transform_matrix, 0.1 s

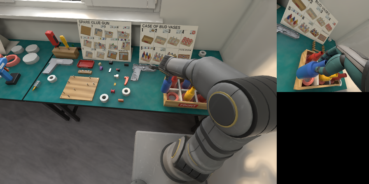R 460 29 234, 0 0 -100, 85 -52 0, 15, tips 13 24 104, 19 49 105, 3 54 106. Base. Head 4 57. Camera 9 164 770, 54 4 -84, 7 -100 0
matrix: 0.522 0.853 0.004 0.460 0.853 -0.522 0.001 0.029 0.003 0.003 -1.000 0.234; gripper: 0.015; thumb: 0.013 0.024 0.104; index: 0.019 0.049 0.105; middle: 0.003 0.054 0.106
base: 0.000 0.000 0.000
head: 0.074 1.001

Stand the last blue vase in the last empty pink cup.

matrix: 0.642 0.766 0.005 0.452 0.766 -0.642 0.000 -0.030 0.003 0.004 -1.000 0.230; gripper: 0.000; thumb: 0.014 0.040 0.099; index: 0.018 0.042 0.103; middle: 0.004 0.046 0.103
